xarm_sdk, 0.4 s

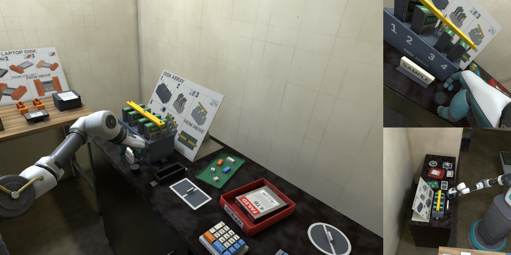R 459 -464 60, 0 0 -100, 86 -51 0, 48, tips 15 16 125, 24 78 125, 6 79 125, -10 41 66, -21 39 60. Base. Camera -210 -887 638, 84 26 -48, 32 -95 6
arm.set_servo_cartesian([459.4, -463.6, 59.6, -179.9, 0.0, 59.4])
arm.set_gripper_position(423)
arm.move_thumb(15.1, 15.5, 124.6)
arm.move_index(23.9, 78.1, 125.3)
arm.move_middle(6.3, 78.5, 125.4)
arm.move_ring(-9.8, 40.5, 65.6)
arm.move_little(-21.5, 38.8, 59.5)
base.move(0.0, 0.0, 0.0)

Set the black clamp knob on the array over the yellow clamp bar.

arm.set_servo_cartesian([459.2, -464.7, 47.1, -179.9, 0.0, 59.4])
arm.set_gripper_position(354)
arm.move_thumb(15.6, 24.0, 124.1)
arm.move_index(23.4, 75.1, 125.3)
arm.move_middle(6.3, 75.0, 124.9)
arm.move_ring(-9.9, 40.8, 65.5)
arm.move_little(-21.2, 38.8, 59.6)
